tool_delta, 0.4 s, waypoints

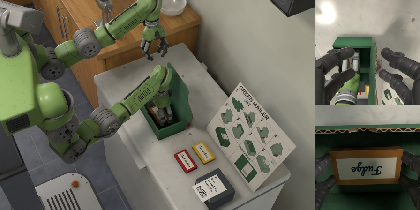R 47 1589 1197, 0 100 0, -45 0 89, 94, tips 19 -56 147, 18 54 147, -18 54 146, -18 -56 146. L 22 1392 1375, 9 98 -19, 90 0 44, 37, tips 19 27 147, 18 -26 147, -18 -26 146, -18 26 146. Base. Camera 1623, 2 79 62, 100 -2 0

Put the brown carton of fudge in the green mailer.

R500500516500499500493t500499500i500500501m500500501r500500501 L500500500500500500501t500500499i500499501m500500500r500500500 B500500500
